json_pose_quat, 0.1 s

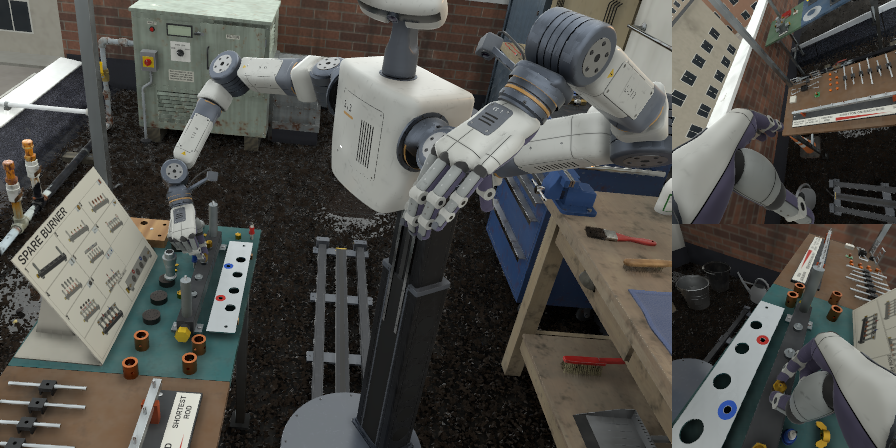R 388 -270 925, -36 21 -91, 52 86 -1, 4, tips 15 33 124, 16 60 125, 7 45 63, -11 43 56, -22 42 51. L 347 535 1495, 0 0 -100, -100 0 0, 96, tips 15 12 123, 21 -106 124, 4 -106 125, -13 -107 122, -28 -104 102. Base. Camera 799 984 1832, -47 -72 -52, -87 49 10
{"right": {"position": [0.388, -0.270, 0.925], "rotation": [0.204, -0.263, -0.942, -0.053], "gripper": 0.004, "thumb": [0.015, 0.033, 0.124], "index": [0.016, 0.060, 0.125], "middle": [0.007, 0.045, 0.063], "ring": [-0.011, 0.043, 0.056], "little": [-0.022, 0.042, 0.051]}, "left": {"position": [0.347, 0.535, 1.495], "rotation": [0.000, -0.707, 0.707, -0.001], "gripper": 0.096, "thumb": [0.015, 0.012, 0.123], "index": [0.021, -0.106, 0.124], "middle": [0.004, -0.106, 0.125], "ring": [-0.013, -0.107, 0.122], "little": [-0.028, -0.104, 0.102]}, "base": [0.000, 0.000, 0.000]}

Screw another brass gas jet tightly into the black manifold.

{"right": {"position": [0.388, -0.271, 0.928], "rotation": [0.203, -0.263, -0.942, -0.053], "gripper": 0.000, "thumb": [0.016, 0.046, 0.120], "index": [0.017, 0.048, 0.121], "ring": [-0.011, 0.043, 0.055], "little": [-0.021, 0.042, 0.051]}, "left": {"position": [0.348, 0.534, 1.495]}}
